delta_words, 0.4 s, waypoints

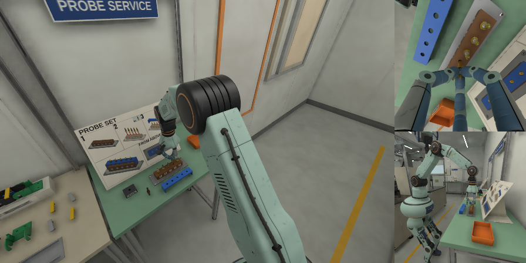R -125 585 543, 1 100 0, -63 1 77, 3, tips 0 -10 146, 8 4 145, -8 4 145. Base. Camera 1553, 0 62 79, 100 0 0

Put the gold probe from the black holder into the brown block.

R down 7 near 1 tipaway 0 close 3t500505497i493496496m505497497 B500500500
